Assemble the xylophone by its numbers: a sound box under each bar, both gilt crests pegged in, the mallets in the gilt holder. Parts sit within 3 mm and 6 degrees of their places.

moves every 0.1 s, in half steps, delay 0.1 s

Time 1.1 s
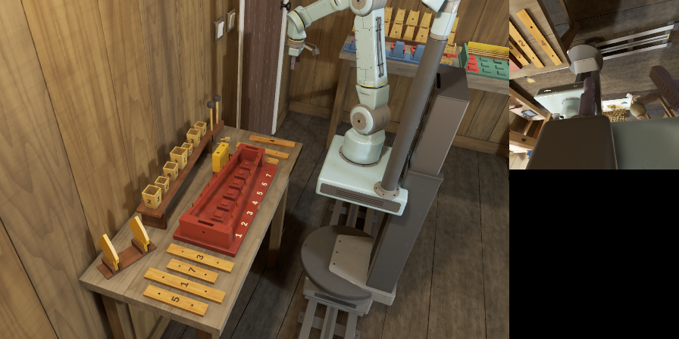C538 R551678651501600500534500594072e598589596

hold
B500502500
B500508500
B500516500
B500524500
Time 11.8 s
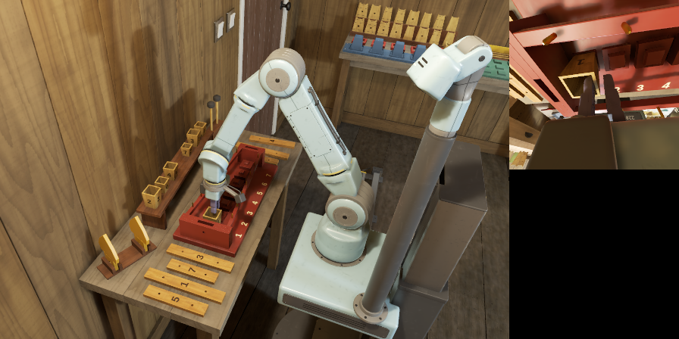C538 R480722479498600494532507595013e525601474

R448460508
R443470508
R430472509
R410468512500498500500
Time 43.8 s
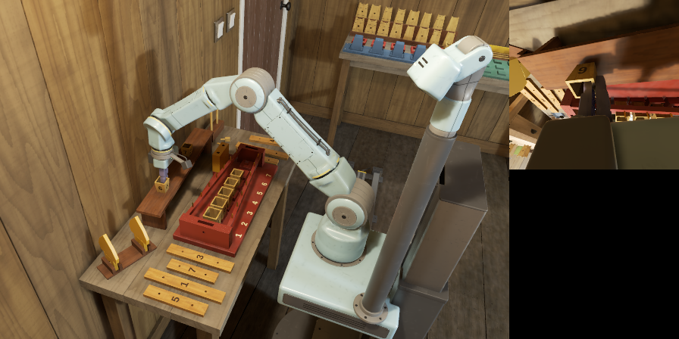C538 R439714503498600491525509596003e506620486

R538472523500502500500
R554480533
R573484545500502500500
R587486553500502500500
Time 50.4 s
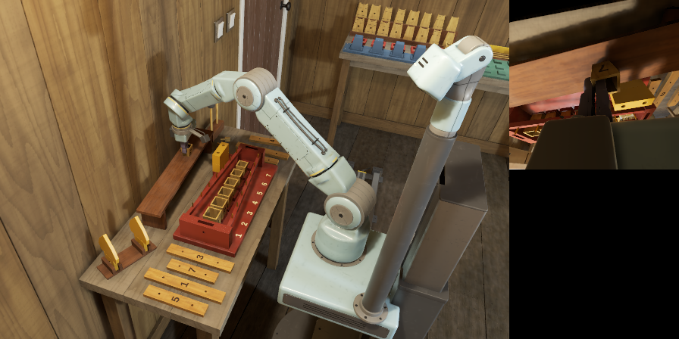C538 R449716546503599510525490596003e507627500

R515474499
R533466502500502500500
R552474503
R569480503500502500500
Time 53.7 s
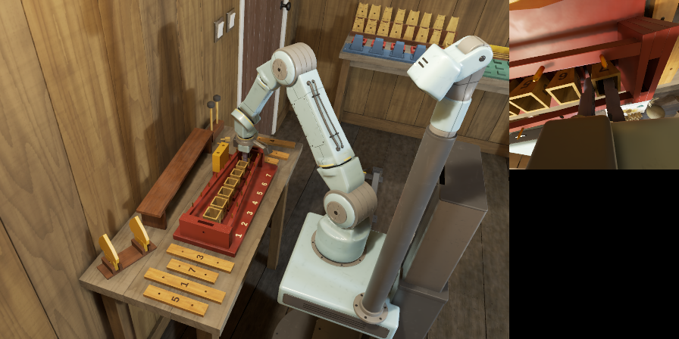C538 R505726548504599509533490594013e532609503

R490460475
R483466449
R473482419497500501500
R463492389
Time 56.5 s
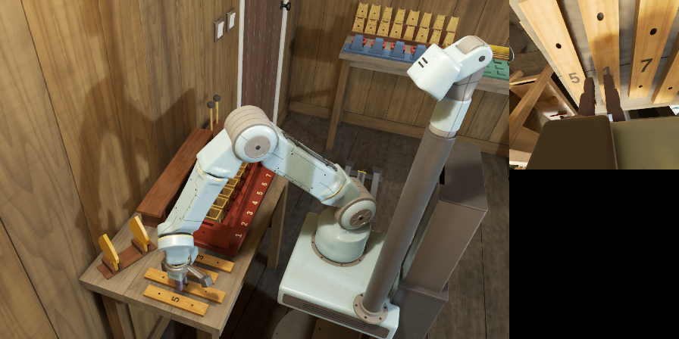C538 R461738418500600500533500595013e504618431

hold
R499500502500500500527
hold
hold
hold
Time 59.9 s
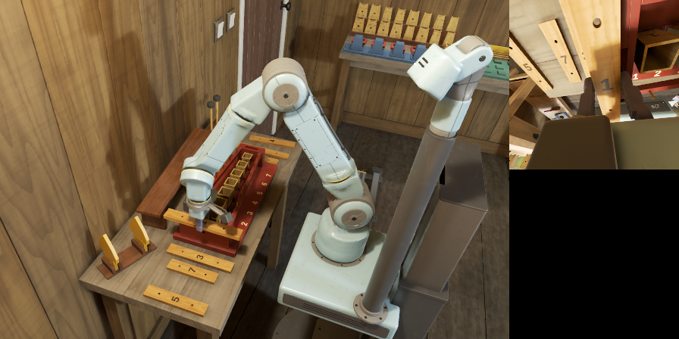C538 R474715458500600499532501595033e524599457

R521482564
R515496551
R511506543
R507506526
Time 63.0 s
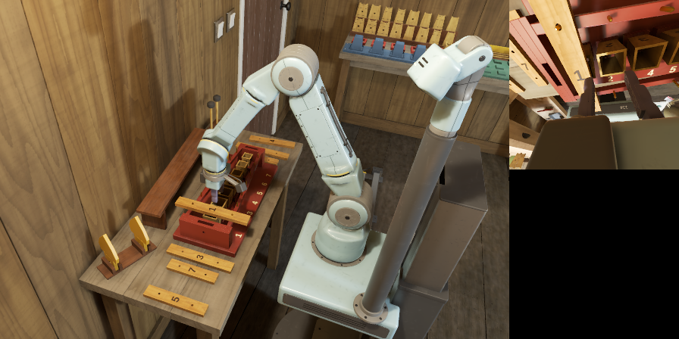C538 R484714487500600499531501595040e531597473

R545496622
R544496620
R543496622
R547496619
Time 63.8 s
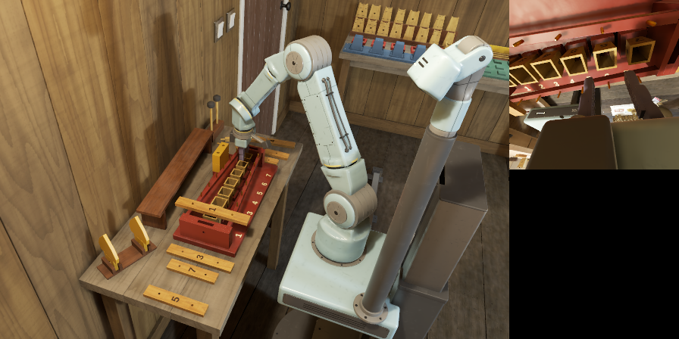C538 R503712540500600499532500595040e541602499

R532498589
R529500580
R528504577
R530516582501500498500
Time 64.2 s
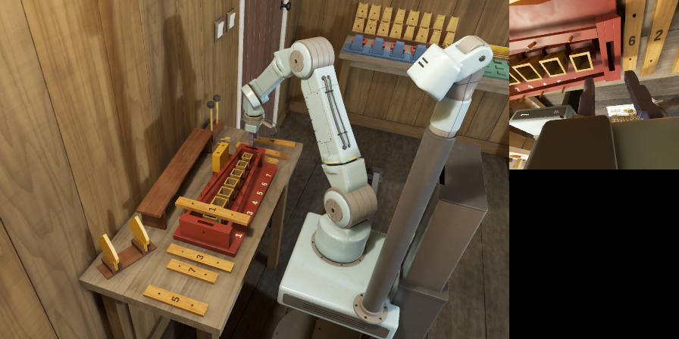C538 R511712559500600499532501595040e544607509

R533530592
R530548582
R526562566
R517572545
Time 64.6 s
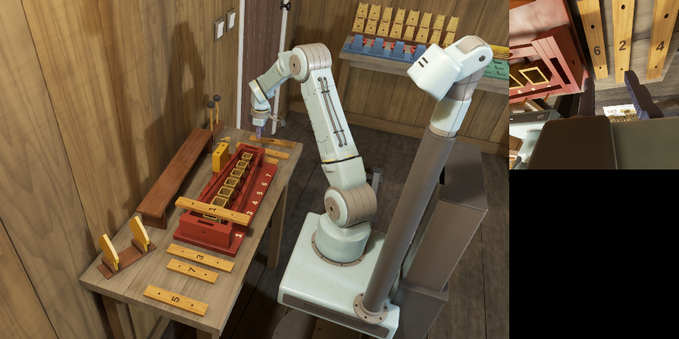C538 R518720577501600499532500595040e545618523

R510576530
R504570517
R502558507
R501532503
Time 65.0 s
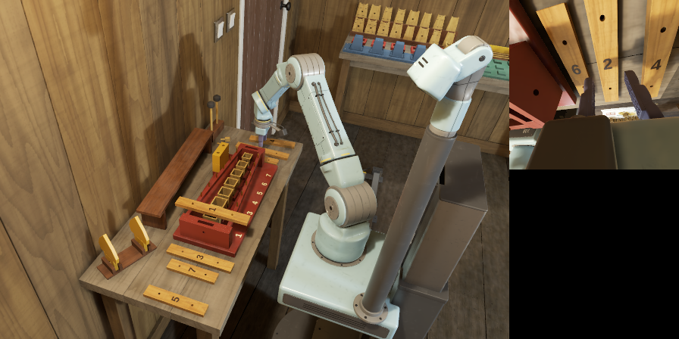C538 R520736583501600499532500595040e544628531

R500510500
hold
hold
hold
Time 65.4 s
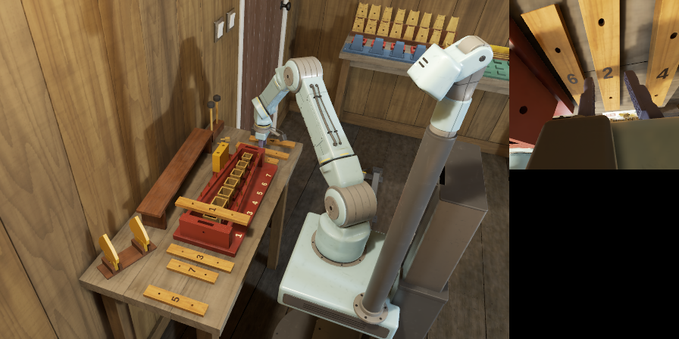C538 R520738583501600500532500595040e543629531

hold
R501512498500500500503
R500526500
R501530503
R502524507
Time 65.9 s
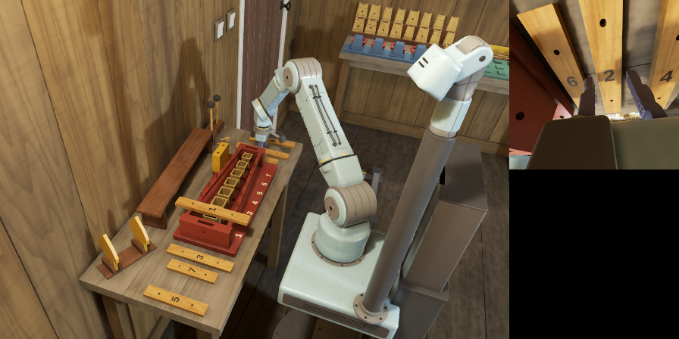C538 R520742583501600500532500595043e543631533

R502512505
hold
hold
hold
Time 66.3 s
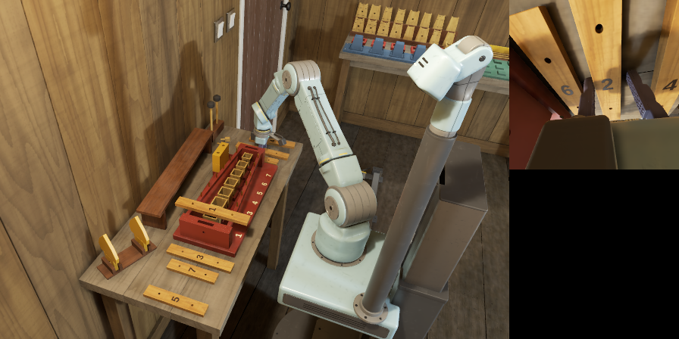C538 R520744584501600500532500595043e543633534

R500500500500500500482
hold
hold
hold
hold
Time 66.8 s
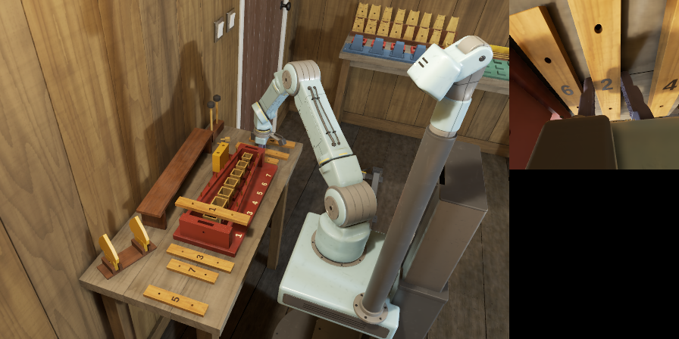C538 R520744584501600500532500595033e543633534

hold
R500498500
R500480500500500500490
R498458499
R498430493
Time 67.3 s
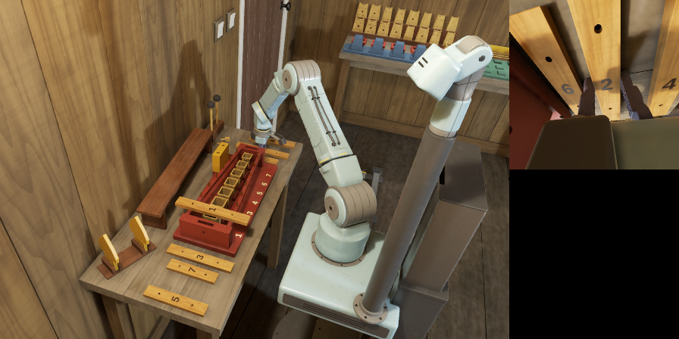C538 R520741584501600500532500595033e543630532

R494410483
R485400462
R477404438
R470426416
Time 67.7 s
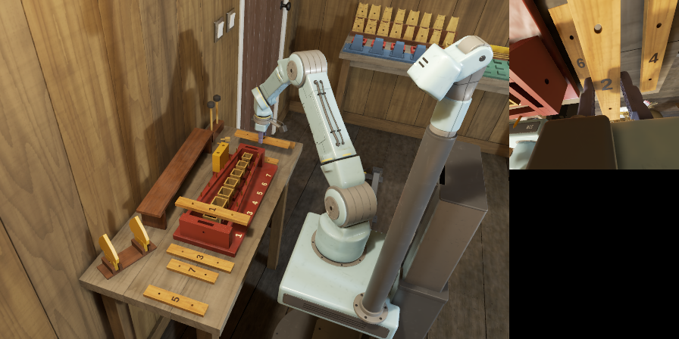C538 R518722578500600500532500595033e545615520

R464452405
R466478416
R473492430
R471498425
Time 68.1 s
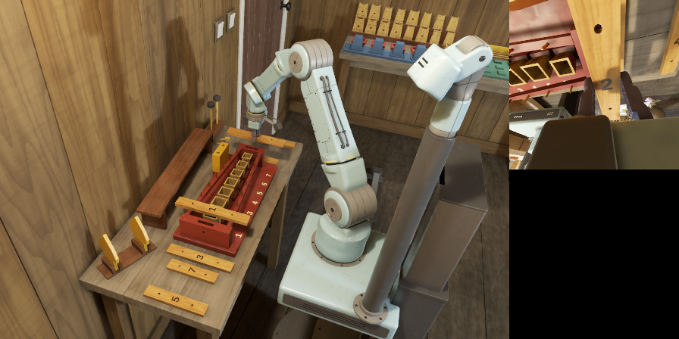C538 R511712560501600500532500595033e543606507

R464498405
R460496392
R457496383
R455498382
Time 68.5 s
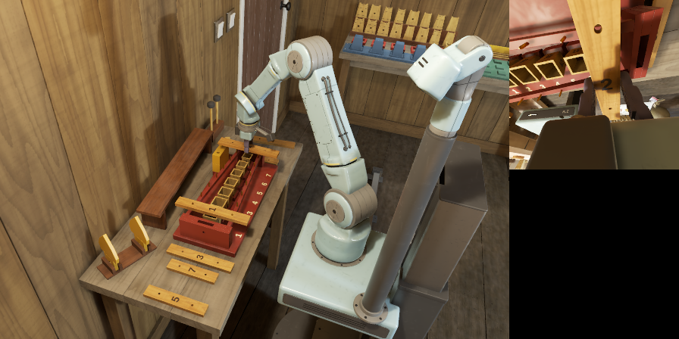C538 R503712538501600500532500595033e540600494

R454498380
R456498380
R456496385
R458498387
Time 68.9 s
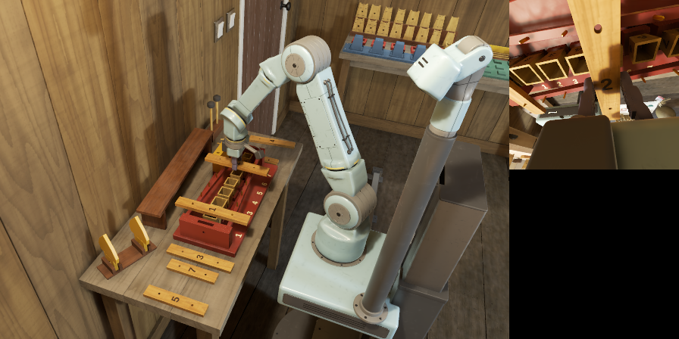C538 R493711512501600500532500595033e536597481

R459498394
R468498415
R476500435
R480510447
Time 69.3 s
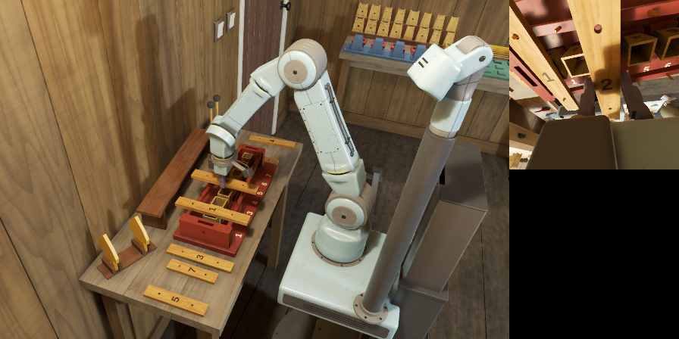C538 R485711491501600500532499595033e532596472

R482518457
R490514475
hold
hold
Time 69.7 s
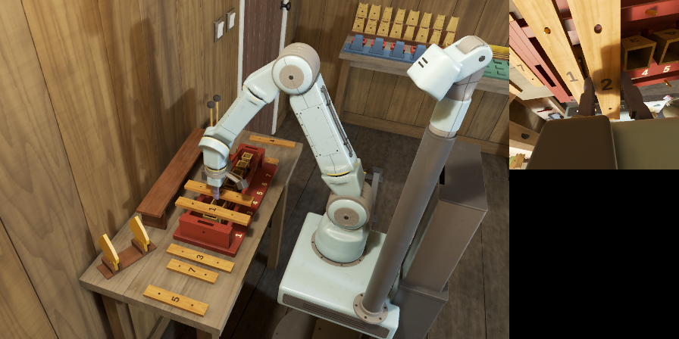C538 R482714483501600500532500595033e529597470

hold
R500506500
R499514502
R499520502
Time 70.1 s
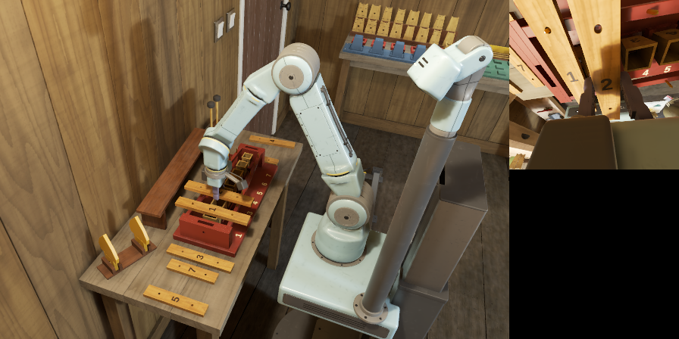C538 R482714483501600500532500595033e528598470

R500522500
R500524500
R500524500
R500516500
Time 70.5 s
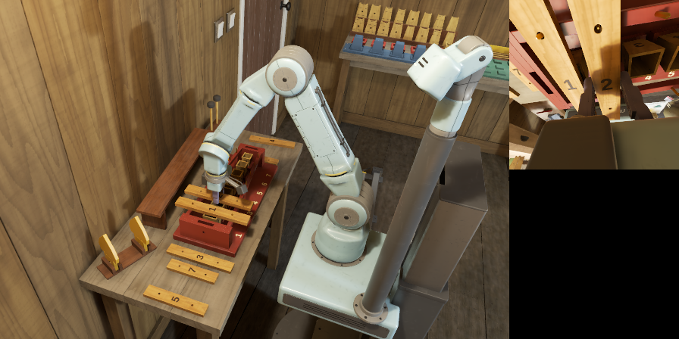C538 R482720484501600500532500595033e524600471

R500504500
hold
hold
R500500500499500502510
R500500500499500502507
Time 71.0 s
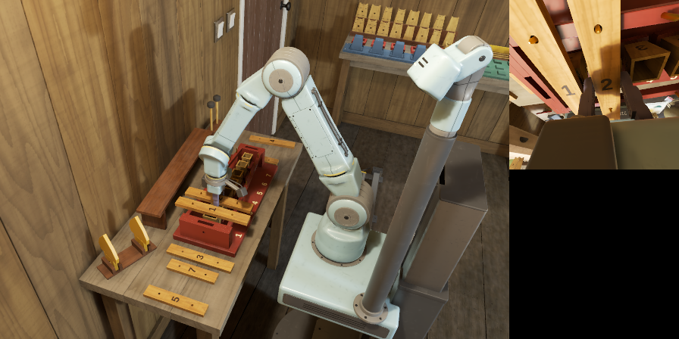C538 R482721484501600500532500595033e524600472

hold
hold
R500490500
R499470497
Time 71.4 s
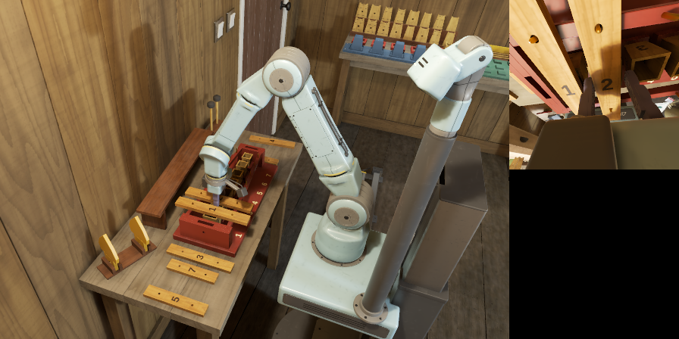C538 R482721484500600500532500595040e525600472

R497464492500510500500
R496472488500528500500
R493484484500546500500
R491492479498558499500
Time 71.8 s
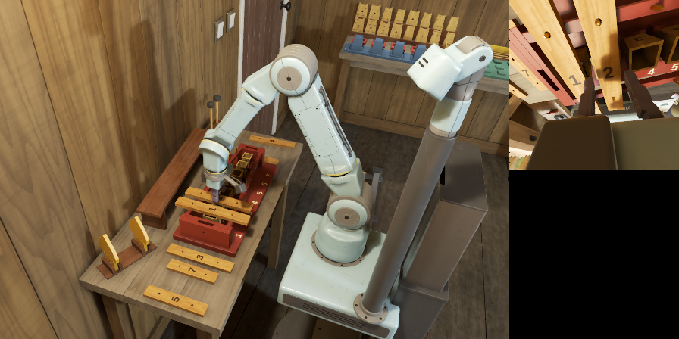C538 R481714482500600500545500589040e528597467

R490496477498566499500
R489498479501568498500
R489498479500568500500
R490498477500568500500
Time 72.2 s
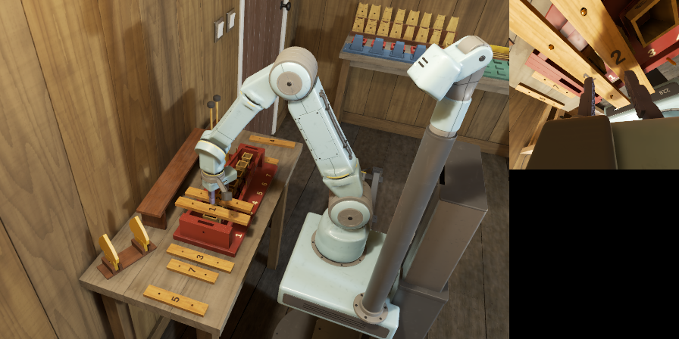C538 R479713477500600500582500557040e527597461

R492496477500568500500
R490498477500568500500
R489498479500568500500
R490498477500568500500
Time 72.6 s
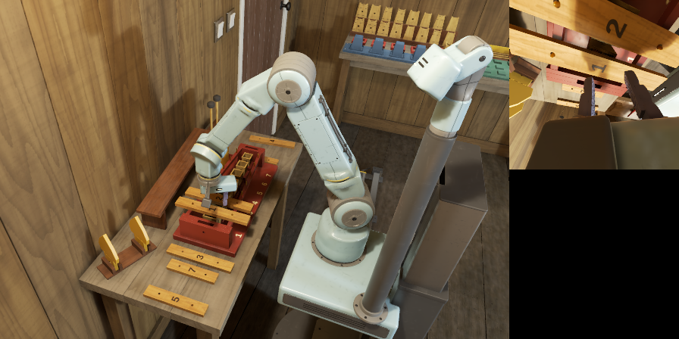C538 R477713472500600500600500508040e525598453

R490498477500568500500
R489498479500568500500
R490496477500568500500
R492496477500568500500
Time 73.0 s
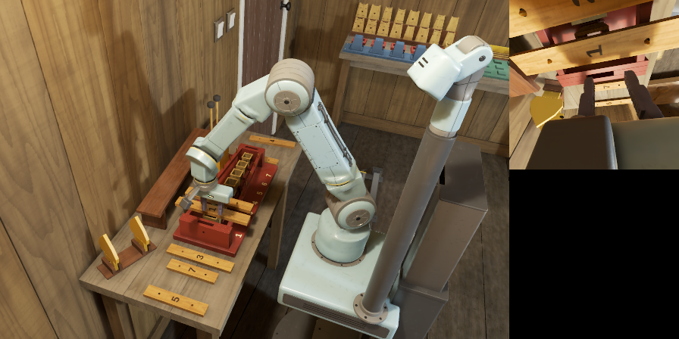C538 R475712467500600501590500457040e524599446

R492498477500568500500
R491498479498566499500
R490498481500560500500
R493498484500550500500
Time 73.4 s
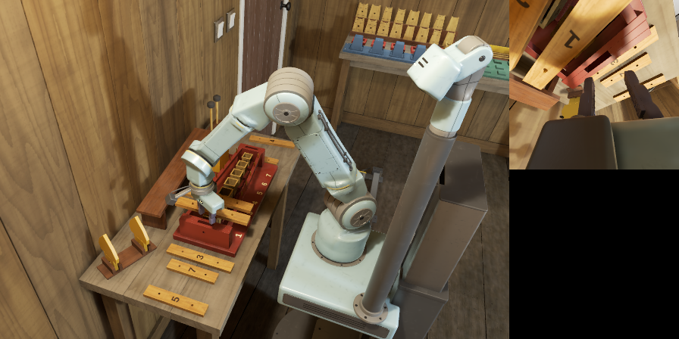C538 R473711462501600500557500418040e523601438

R493500484500544500500
R493504484499550502500
R493512480500556500500
R493520480500560500500
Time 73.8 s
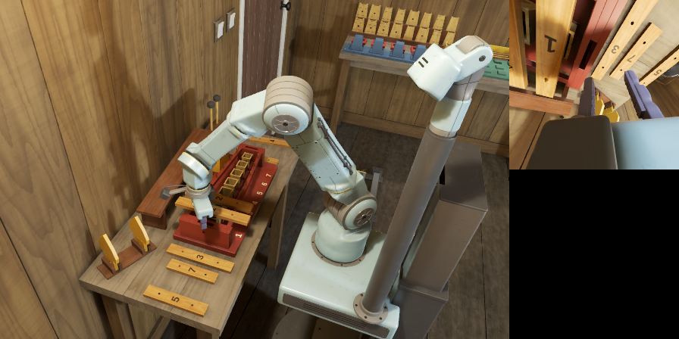C538 R471712459500600500523500403040e522603431

R491534479500558500500
R492554482500554500500
R492570486500544500500
R495578490500530500500
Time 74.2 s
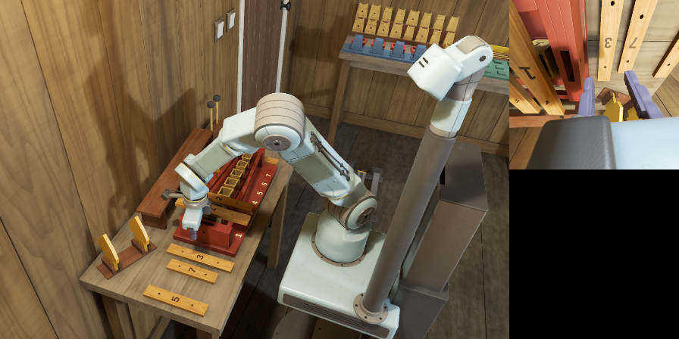C538 R469721455501600501480501402040e514611423

R498574493500518500500
R500566496500510500500
R500544500
R502520501
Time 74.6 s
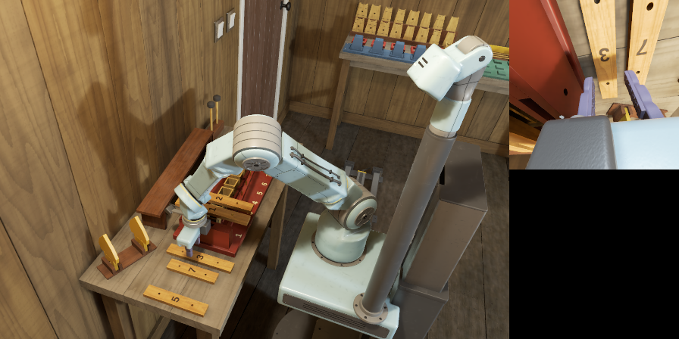C538 R469737453501600501468501405040e505620422

hold
R500498500
hold
hold
R500512500
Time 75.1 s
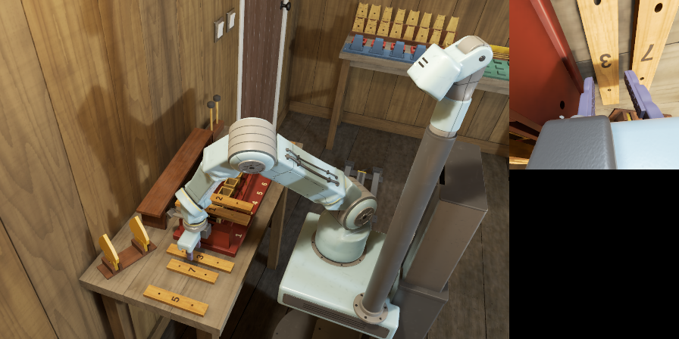C538 R469738453501600501468501405040e505620423

R500524500e485510511
R498528499
R498524499
R499516497
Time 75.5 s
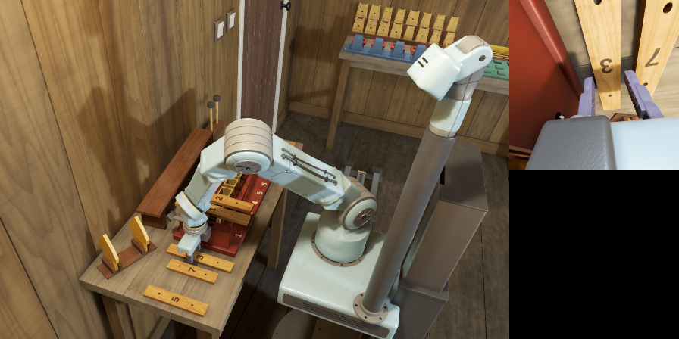C538 R469743453501600501468501405040e502623424

R500504500
hold
hold
R500500500502500501485
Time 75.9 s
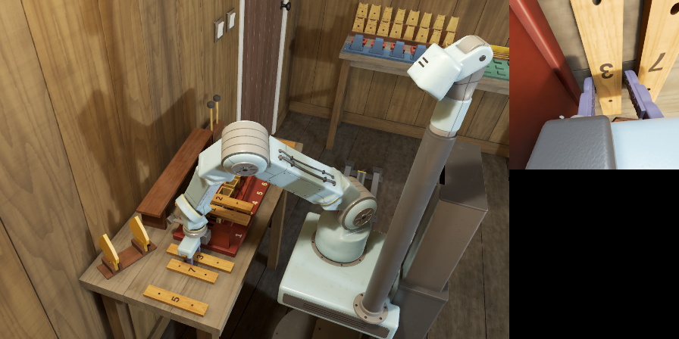C538 R469744453501600501468501405040e501623424

hold
R501500498500500500500
R500500500
hold
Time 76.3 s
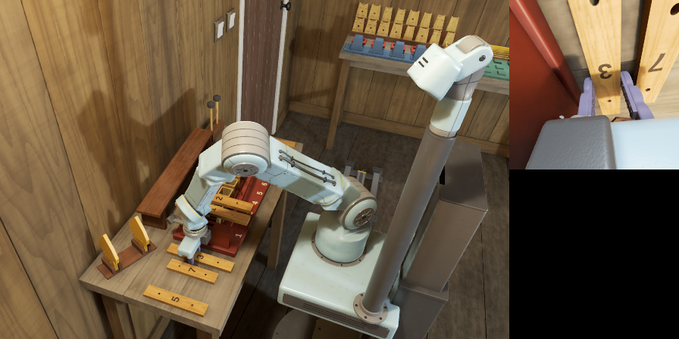C538 R469744453501600501468501405033e502623424

hold
R500496500
R500480500
R500460500
R501432503
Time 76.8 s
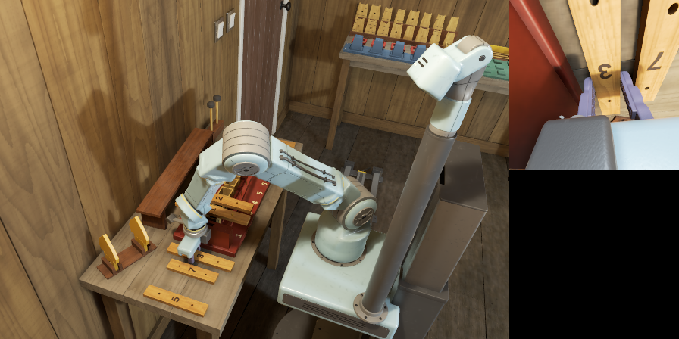C538 R469741453501600501468501405033e504620423

R503410510
R506396524
R511396538
R516420553
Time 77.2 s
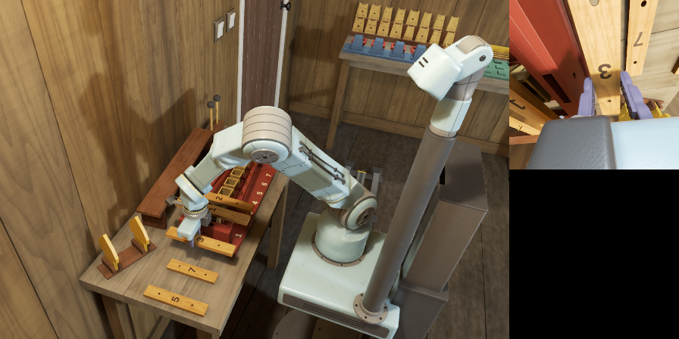C538 R470721457500600501468501405033e517608424

R521448564
R522474571
R522486577
R526490594
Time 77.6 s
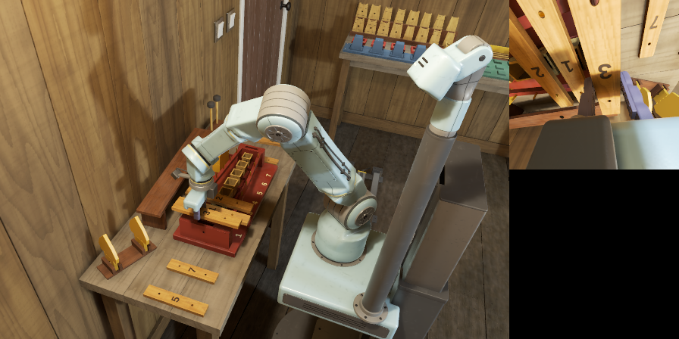C538 R474710471501600501468501405033e520603433

R530488606
R529488592
R523492573
R521498573
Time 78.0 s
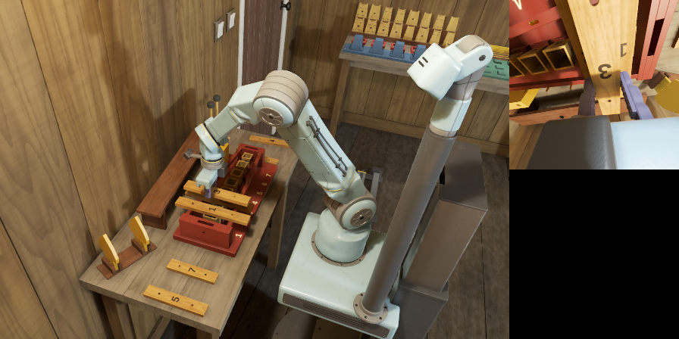C538 R480708491501600501468501405033e519602445

R522508577
R518524558
R510536534
R503526514
